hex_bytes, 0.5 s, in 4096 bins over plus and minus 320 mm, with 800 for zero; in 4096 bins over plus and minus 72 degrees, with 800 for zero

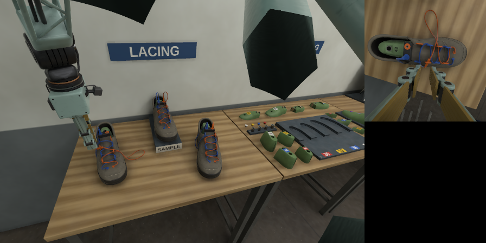R -337 434 483, -3 99 10, 40 10 -91, 24. Camera 585, 2 56 83, 100 -3 0

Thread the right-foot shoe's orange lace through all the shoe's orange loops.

80880F88D7FF7FC7FBDD0
